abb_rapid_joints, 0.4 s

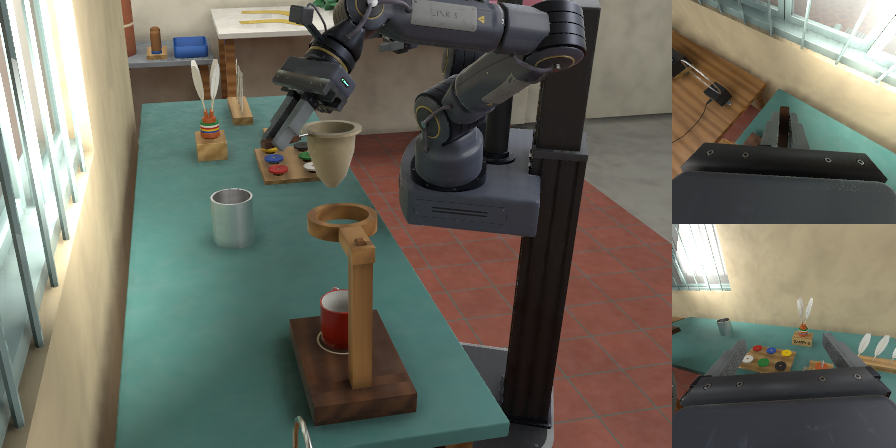R joints 74 17 6 112 63 92 29, 343 -391 278, 72 69 -7, 69 -72 6, 110. L joints -39 -41 -58 92 -81 58 -148, 245 711 378, 38 64 -67, 83 -55 -6, 13. Torso joints 532. Base. Camera -75 1636 714, 22 -87 -43, -97 -25 0
T_ROB_R: MoveAbsJ [74.0,16.9,5.6,111.9,63.1,92.3,29.3], vmax, fine, tool0;
T_ROB_R: g_MoveTo 110.0;
T_ROB_L: MoveAbsJ [-39.2,-40.6,-58.2,92.3,-80.8,58.2,-148.2], vmax, fine, tool0;
T_ROB_L: g_MoveTo 13.0;
Set_torso [532.4];
Set_base [0.0,0.0,0.0];

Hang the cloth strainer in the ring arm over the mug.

T_ROB_L: MoveAbsJ [-40.5,-46.2,-60.9,89.9,-80.0,55.5,-158.9], vmax, fine, tool0;
T_ROB_L: g_MoveTo 0.0;
Set_base [-0.1,0.0,0.0];
